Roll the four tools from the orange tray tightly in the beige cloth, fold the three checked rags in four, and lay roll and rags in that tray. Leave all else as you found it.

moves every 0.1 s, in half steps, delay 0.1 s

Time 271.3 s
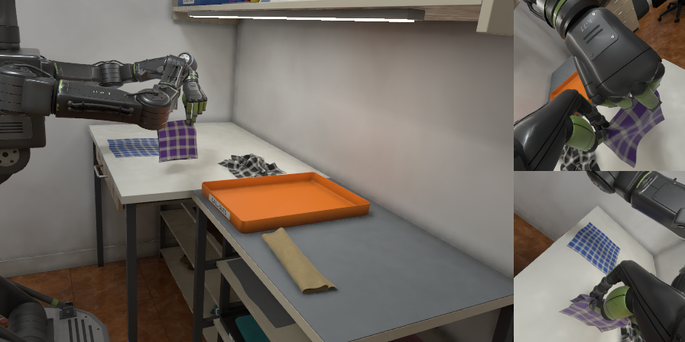C518 R423578627499600501457498590000t515534625i523548625m508550626r490543556l478542551e435551533 L447578637501600498457503590000t515466624i522453625m506454624r490457556l478458551e367547663

R485498530 L483498529 B500482500
R486496528 L485496530 B500482500
R484496525 L486496526 B500483500
R484498527 L484498525 B500484500
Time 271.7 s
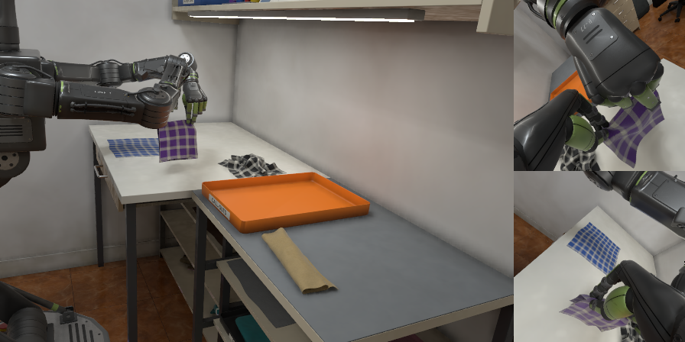C518 R423578627499600501457498590000t515534625i523548625m508550626r490543556l478542551e436549533 L447578637501600498457503590000t515466624i522453625m506454624r490457556l478458551e367546658

R484498527e486488528 L484498527 B500484500
R486498528 L484498527 B500484500
R486496526 L484496525 B500484500
R487496522 L487496524 B500485500
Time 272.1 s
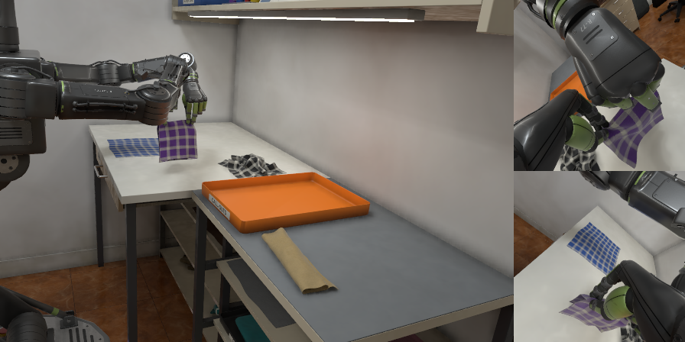C518 R422578627499600501457499590000t515534625i523548625m508550626r490543556l478542551e436548532 L447578638501600498457503590000t515466624i522453625m506454624r490457556l478458551e367546655

R487496522 L487498522 B500486500
R487498522 L487498522 B500486500
R487498522 L487498522 B500487500
R488496520 L488496520 B500487500
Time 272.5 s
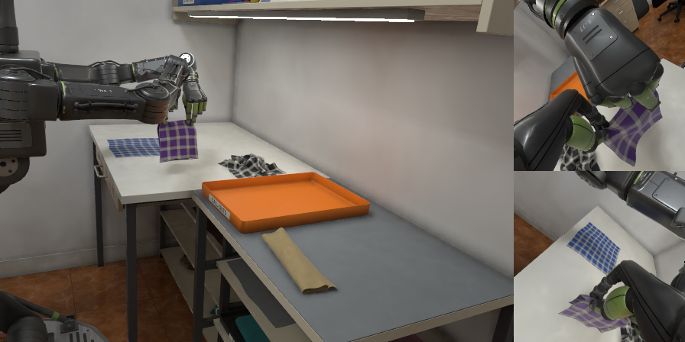C518 R422578627499600501457499590000t515534625i523548625m508550626r490543556l478542551e435547532 L447578638501600498457503590000t515466624i522453625m506454624r490457556l478458551e368546650

R490496518 L488496518 B500488500
R490498516 L488498516 B500489500
R491498514 L491498514 B500490500
R491498512 L491498514 B500491500
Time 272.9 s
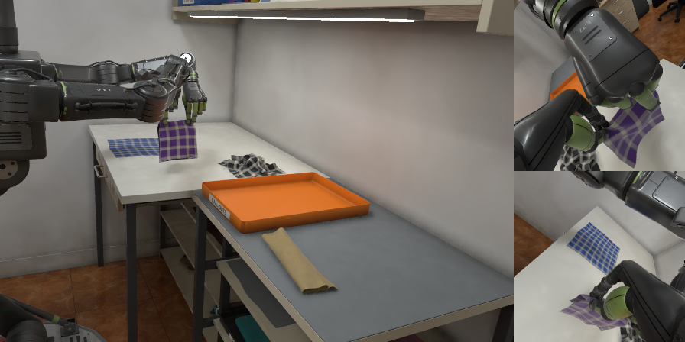C518 R423578627499600501457498590000t515534625i523548625m508550626r490543556l478542551e433545532 L447578638501600498457503590000t515466624i522453625m506454624r490457556l478458551e368546647

R492496510 L491496512 B500492501
R494496511 L492496510 B500493500
R492498509 L494498509 B500494500
R494498507 L495498505 B500494500
